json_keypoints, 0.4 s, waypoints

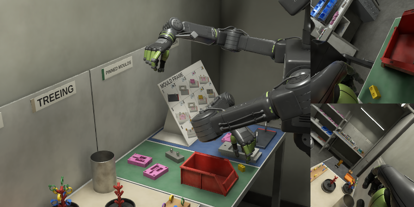R 553 -29 384, 12 42 -90, 14 89 43, 12, tips 17 28 106, 18 67 108, 6 43 74, -10 40 66, -22 39 60. L 230 -50 55, -9 -10 -99, 71 -71 1, 27, tips 15 -18 124, 15 -76 126, 6 -43 74, -10 -40 66, -21 -39 59. Base. Camera 125 1388 847, 27 -89 -37, -96 -28 -4
{"right": {"points": [539.3, -79.5, 491.9, 550.9, -43.8, 376.8, 555.4, -14.9, 390.8], "thumb": [17.1, 27.7, 106.5], "index": [17.7, 66.8, 107.8], "middle": [6.4, 43.3, 74.0], "ring": [-9.8, 39.9, 65.9], "little": [-21.7, 38.9, 59.8]}, "left": {"points": [241.1, -38.0, 173.7, 246.8, -66.4, 54.9, 213.6, -33.2, 54.6], "thumb": [15.0, -17.7, 124.5], "index": [14.8, -75.8, 125.6], "middle": [6.2, -43.4, 74.3], "ring": [-10.1, -40.1, 66.1], "little": [-21.4, -39.3, 59.4]}, "base": [0.0, 0.0, 0.000]}

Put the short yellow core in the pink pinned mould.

{"right": {"points": [539.4, -79.4, 491.9, 551.0, -44.1, 376.7, 555.5, -14.7, 390.8], "thumb": [17.1, 27.6, 106.5], "index": [17.7, 66.7, 107.8], "middle": [6.4, 43.3, 74.1], "ring": [-9.8, 39.7, 65.3], "little": [-21.5, 38.9, 59.9]}, "left": {"points": [242.0, -31.7, 140.6, 248.1, -59.6, 21.7, 215.5, -26.5, 21.3], "thumb": [14.5, -17.6, 124.4], "index": [14.8, -76.0, 125.6], "middle": [6.2, -43.5, 74.4], "ring": [-10.1, -40.1, 66.4], "little": [-20.6, -39.5, 59.6]}, "base": [0.0, 0.2, 0.000]}
